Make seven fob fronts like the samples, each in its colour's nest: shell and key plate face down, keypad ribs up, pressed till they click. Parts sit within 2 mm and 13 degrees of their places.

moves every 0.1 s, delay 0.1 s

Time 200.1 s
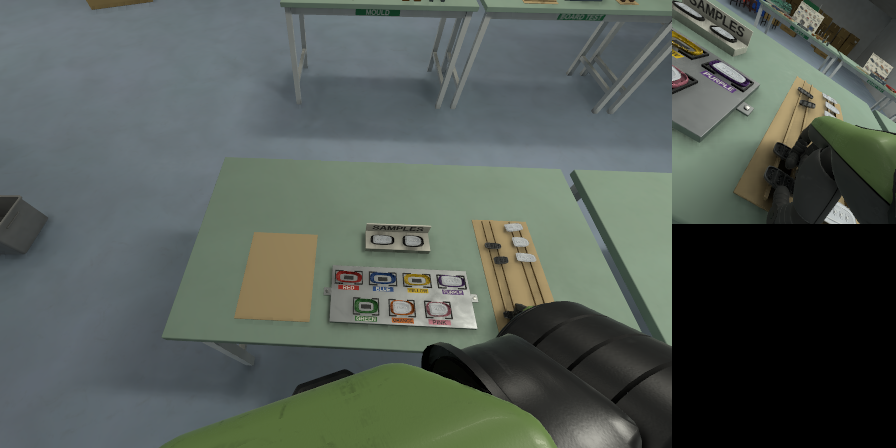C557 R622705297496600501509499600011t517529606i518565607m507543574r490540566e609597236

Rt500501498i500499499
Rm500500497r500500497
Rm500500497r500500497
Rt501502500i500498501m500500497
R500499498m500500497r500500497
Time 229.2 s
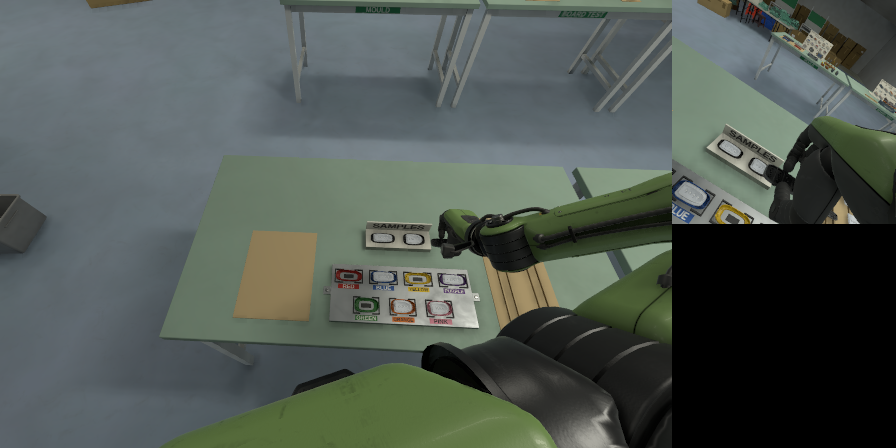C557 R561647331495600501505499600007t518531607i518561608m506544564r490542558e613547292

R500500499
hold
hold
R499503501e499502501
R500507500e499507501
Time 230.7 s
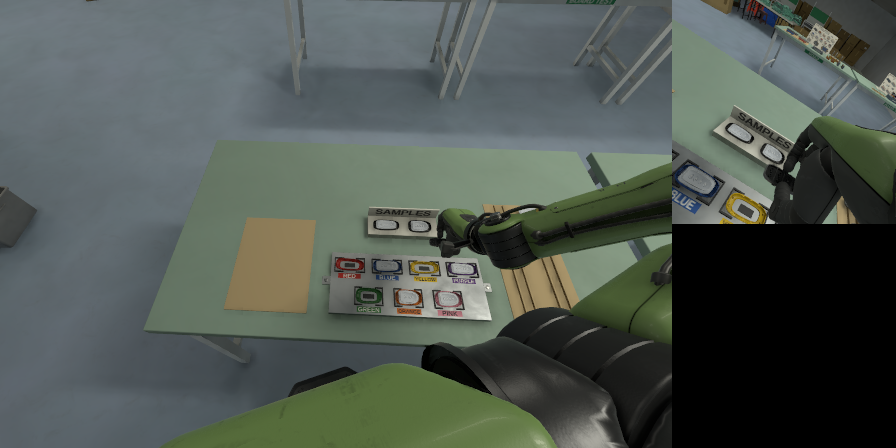C557 R560648331493600500505501600007t518531607i518561608m506544564r490542558e611546294

R498525500e500522500
R499525500e500522500
R499524500e500522500
R499524500e500522500
R498524500e500522500
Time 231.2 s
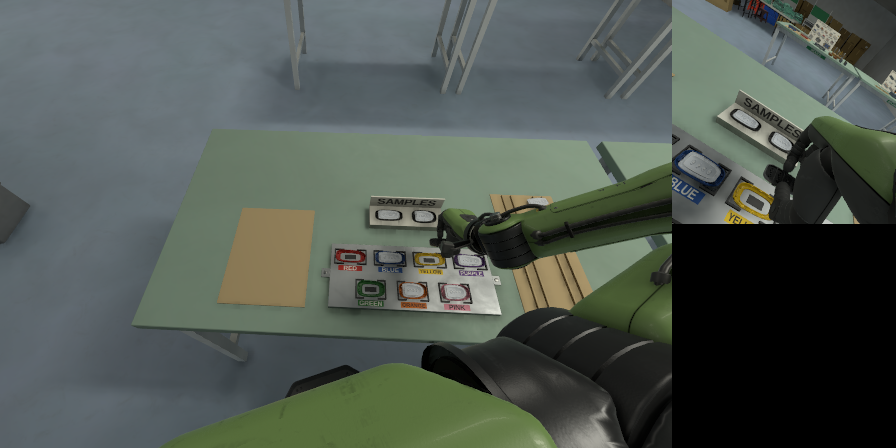C557 R560648331493600500505501600007t518531607i518561608m506544564r490542558e612546294

R498525500e500522500
R499525500e500522500
R499524500e500523500
R499522500e501523499
R498519500e502523497
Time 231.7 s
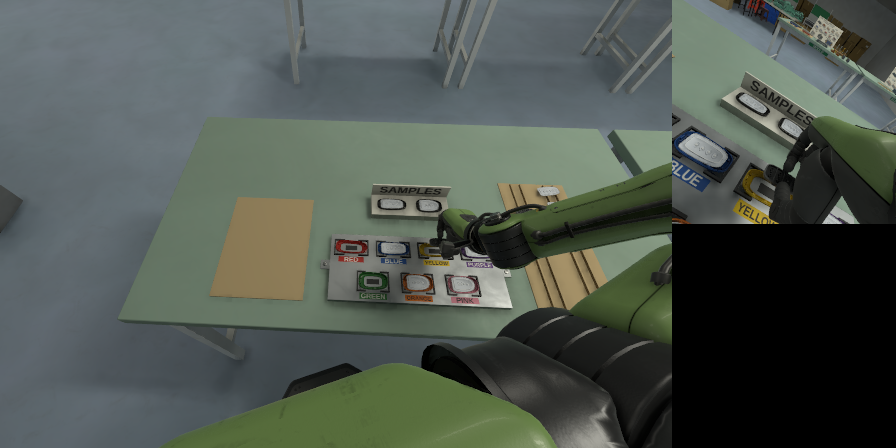C557 R560648331493600500505501600007t518531607i518561608m506544564r490542558e612546294

R499514500e502519498
R500508500e501510499
Re500503499
hold
hold
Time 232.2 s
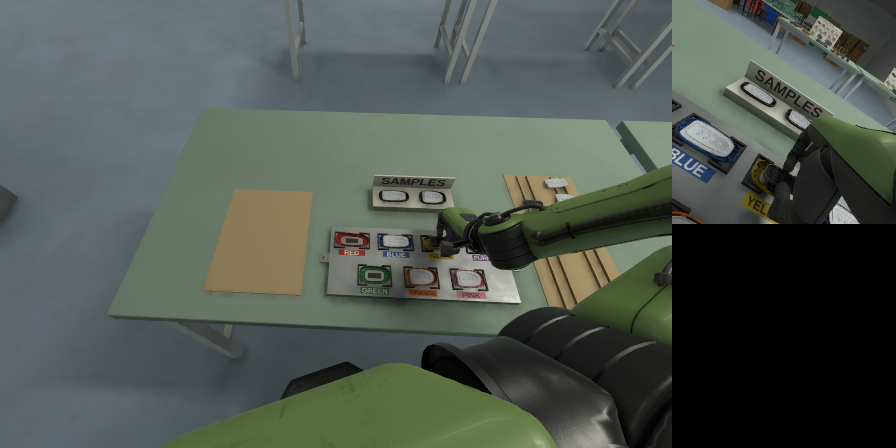C557 R560647331494600501505499600007t518531607i518561608m506544564r490542558e612546293

hold
R500501500
R500502500
R500502500499500500500
R500502500
hold
R500501500500500501500
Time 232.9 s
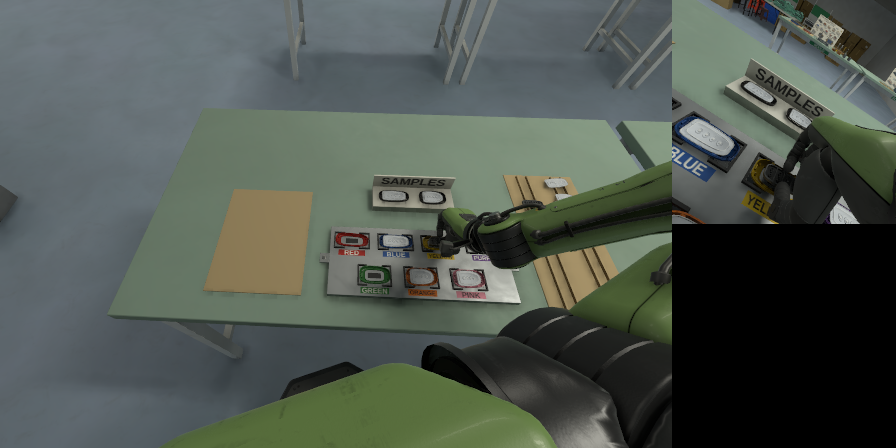C557 R560647331494600500505500600007t518531607i518561608m506544564r490542558e611545294

hold
hold
Rt500503499i501496498
Rt500501499i500499499
Rt500499500i500501500
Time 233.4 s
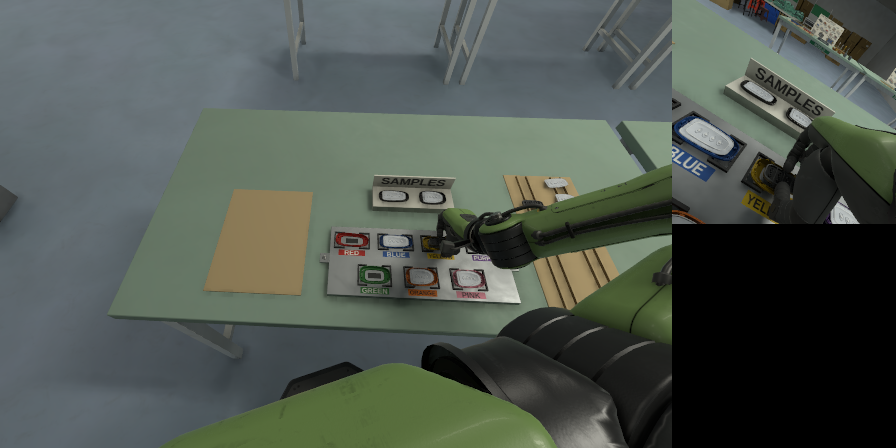C557 R560648331493600500505500600007t518531607i518561608m506544564r490542558e612546293

Rt500497500i500502500
Rt500496500i500504500
Rt500496500i499506500m500499503r500499503
Rm500500506r500499505
Rm500500506r500499506
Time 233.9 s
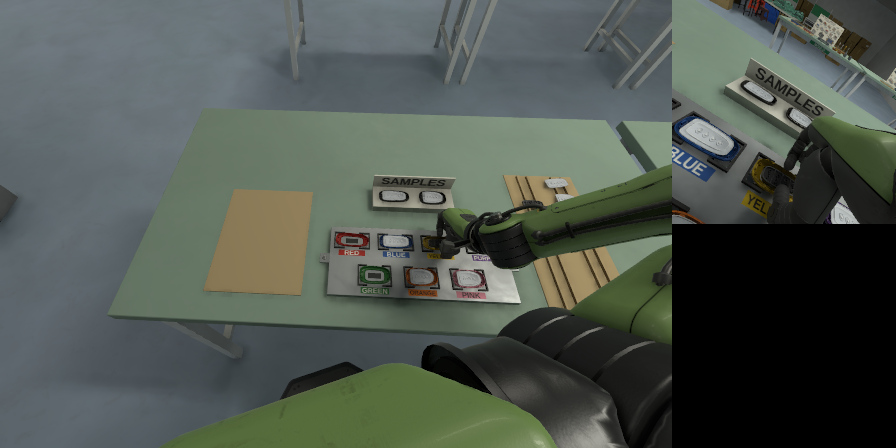C557 R560648331493600500505500600012t518527607i518565608m506544565r490542558e612546293

R500499500m500500506r500499505
R500494500503501498500m500500504
R499489499505502497500m500500503r500500502
R500491499504502498500m500500502
Rr500500501
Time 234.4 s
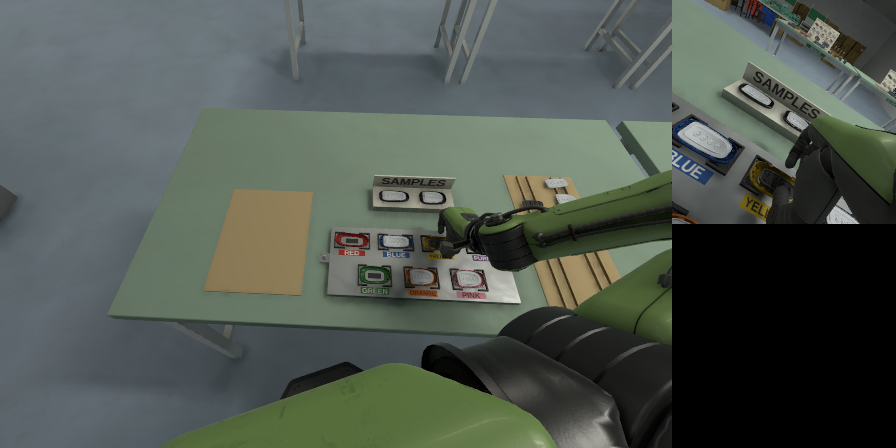C557 R560645331495600504506497600015t518526607i517568608m506544573r490540565e613547291

hold
hold
R504496505502502498500t499495500i500505499
R510492511505504495500
R516488519508505493500
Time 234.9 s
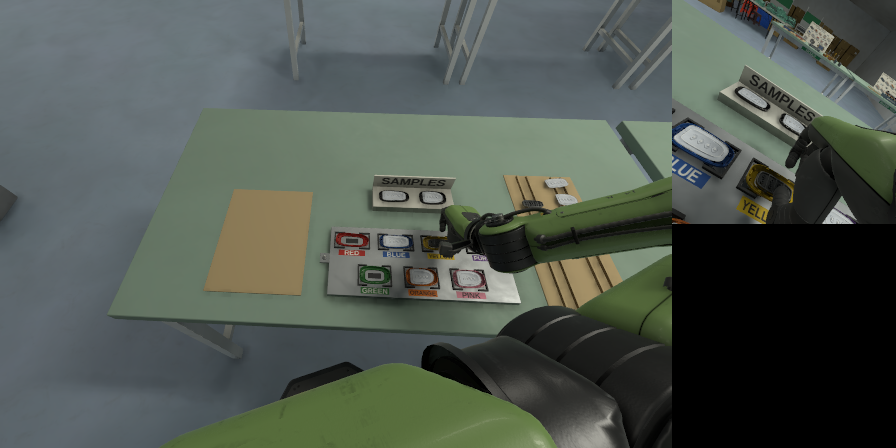C557 R561644332497600506508494599016t518525607i517569608m506544574r490540566e614548290

R522486525509506492500
R529490530509506492500
R535495534507506493500
R537502535505504495500
R536506535502501497500
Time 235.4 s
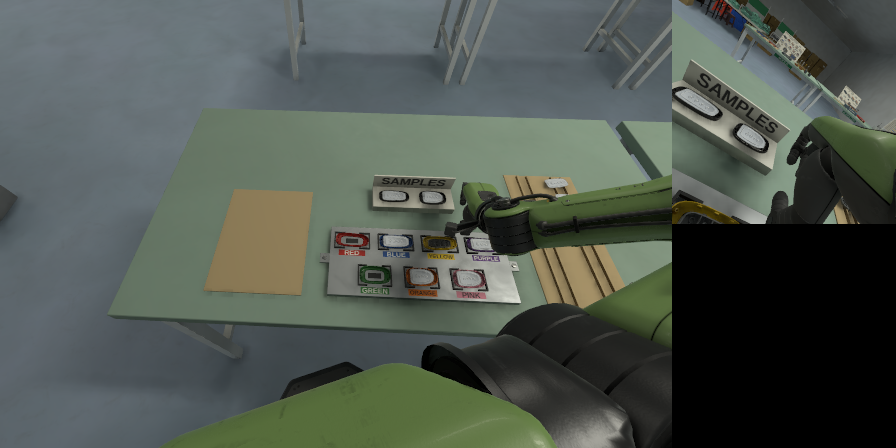C557 R575639347511597520516478596022t517521607i517573607m506544574r490540566e615548288

R533507532500499499500
R530506528499497500500
R528505524499496501500
R527503522498495501500
R526501520498495501500
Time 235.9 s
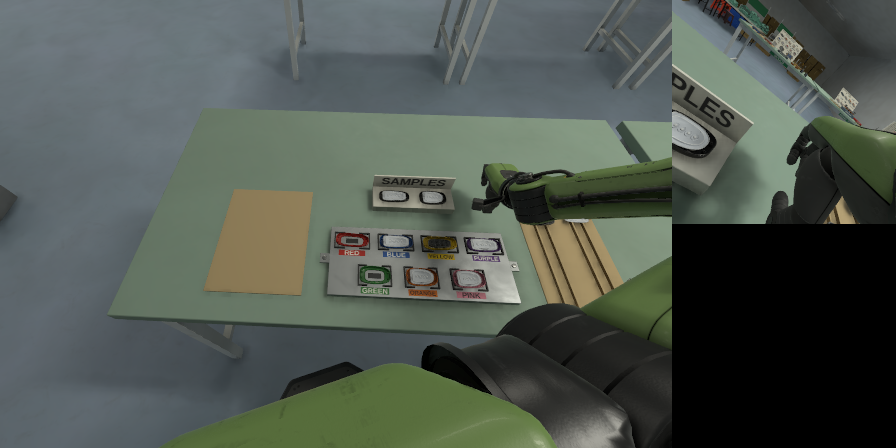C557 R593642363512597520513478597022t517521607i517573607m506544574r490540566e614547289

R525499519498496502500
R525498517497496502500
R526496516497495502500
R526493514497495502500
R527491512497496501500
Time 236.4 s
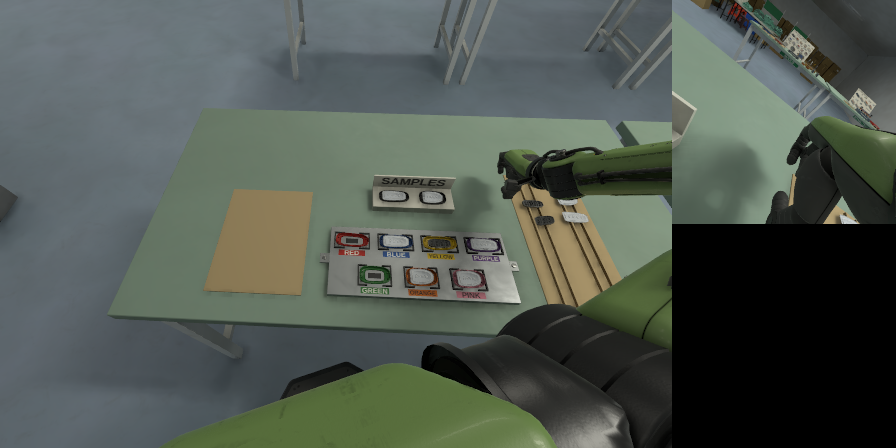C557 R606642372507598516505484599022t517521607i517573607m506544574r490540566e613545292

R527489511497496501500
R527487510497496501500
R528484509497496501500
R528482507497496501500
R528480505496497501500
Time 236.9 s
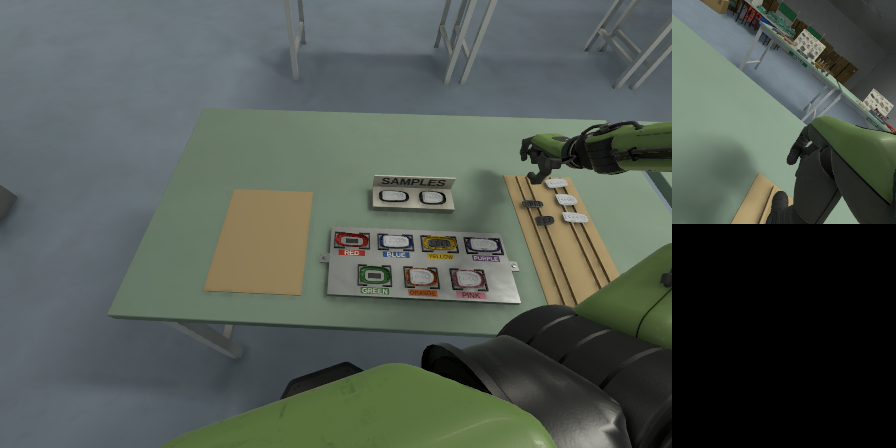C557 R621636378504599511498489599022t517521607i517573607m506544574r490540566e611543294

R528478504496497500500
R528476502497497500500
R527474500497497500500
R527472498496497500500
R525471497496498499500
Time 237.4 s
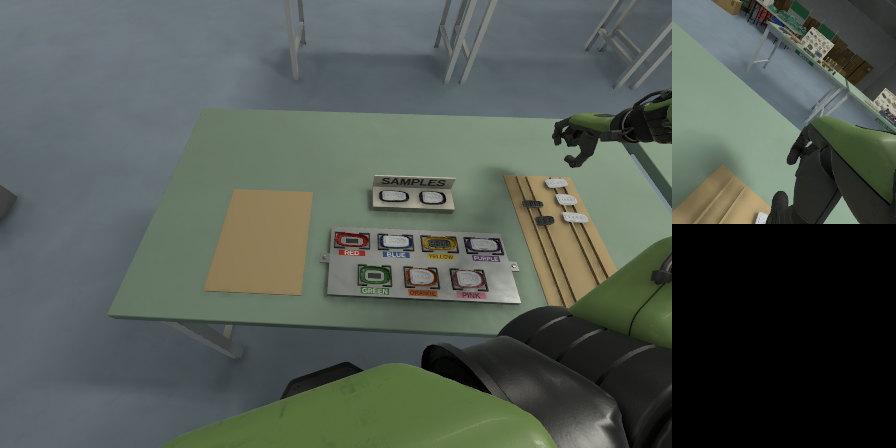C557 R636624379502600505492496600022t517521607i517573607m506544574r490540566e609542297

R521474497497498499500
R516479496
R509488497
R503496499499500499500
hold
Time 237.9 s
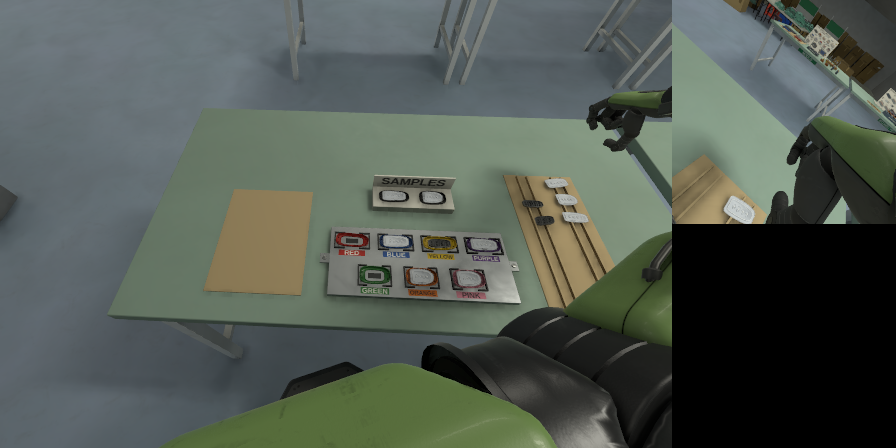C557 R646612377503600501489500599022t517521607i517573607m506544574r490540566e608542299

R499500501500500500500
hold
hold
hold
R500503500e500504500
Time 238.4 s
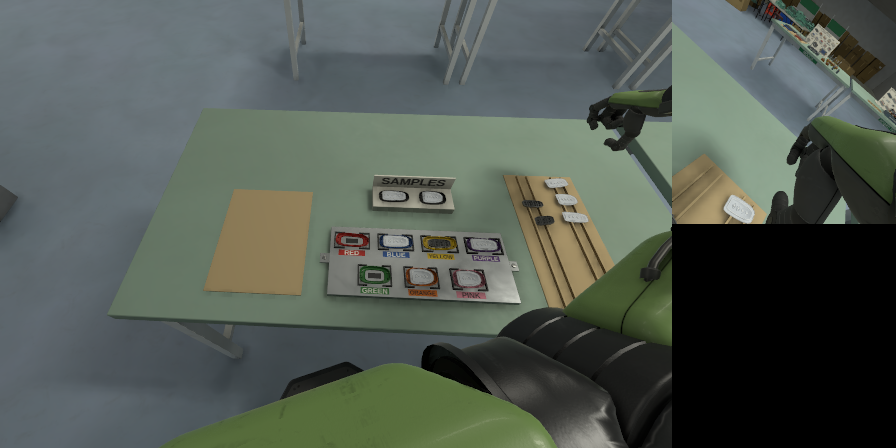C557 R646612377503600500489500599022t517521607i517573607m506544574r490540566e608542299

R500509500e500510500
R500517500e500517500
R500523500e500521500
R500527500e500523500
R500527500e500523500
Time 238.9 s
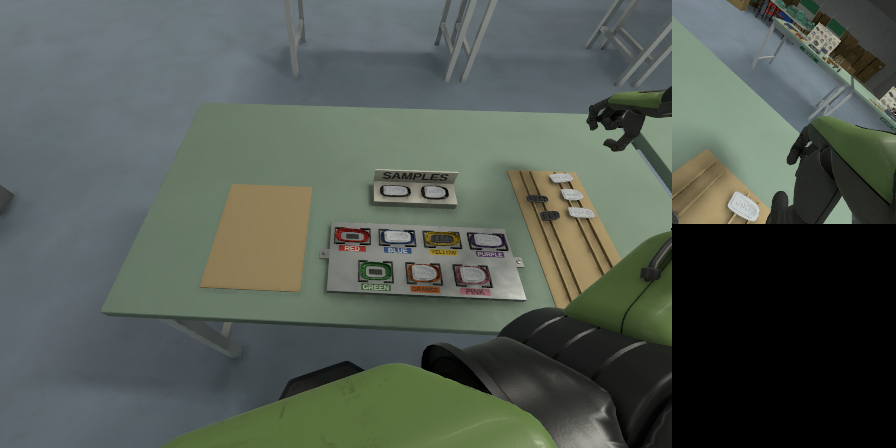C557 R646612377503600500489500599022t517521607i517573607m506544574r490540566e608543299

R500525500e500523500
R500522501e500522500
R500522501e500522500
R500523501e500522500
R500523500e500522500
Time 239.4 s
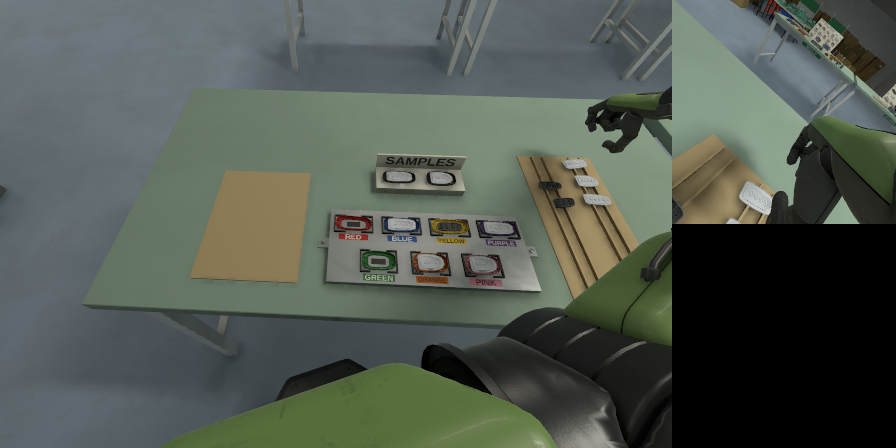C557 R646613377503600500489500599022t517521607i517573607m506544574r490540566e608542299

R501523500e500522500
R501522501e500522500
R500520501e499522501
R500515501e499520501
R500508500e499512501
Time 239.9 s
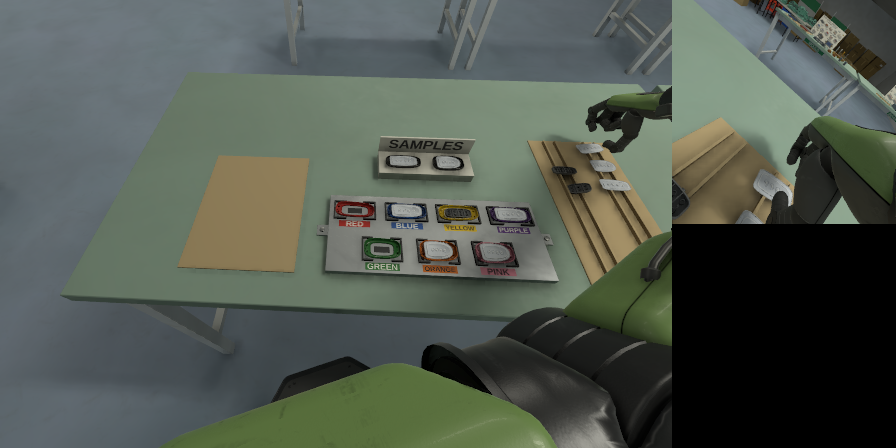C557 R646613377503600500489500599022t517521607i517573607m506544574r490540566e608542299

hold
hold
hold
hold
R500506500500500498500
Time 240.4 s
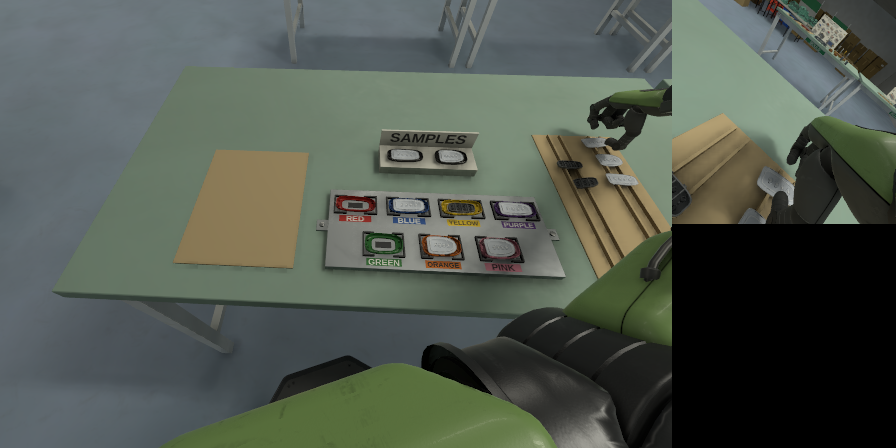C557 R646611377503600500488500599022t517521607i517573607m506544574r490540566e608542299

R501510500501500497500
R500510500501500497500
R500508500
R500506500500500498500
R500504500
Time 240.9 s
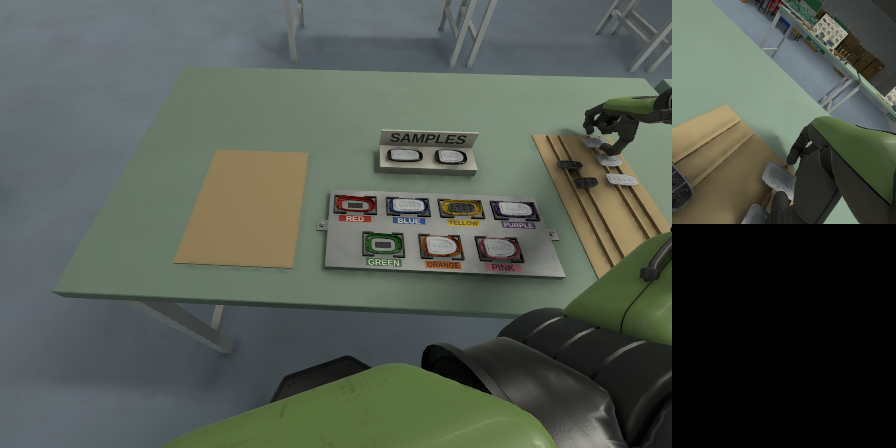C557 R646615377507600501489500599022t517521607i517573607m506544574r490540566e608542299

hold
Ri499500501
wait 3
R500502500
hold
hold
Rt501509500i501492501
Rt500504500i500499500
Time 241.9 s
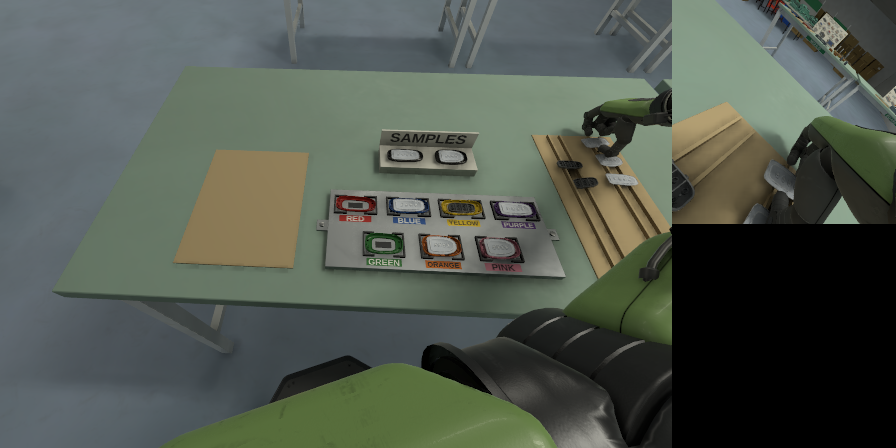C557 R647616377508600501489500599022t517521607i517572607m506544574r490540566e608542299

Rt500504499i500497499m500500498r500500498
R500502499t500502499i500498499m500500497r500500497
hold
Rm500500497r500500497
Rt500502499i500497500m500500497r500500497
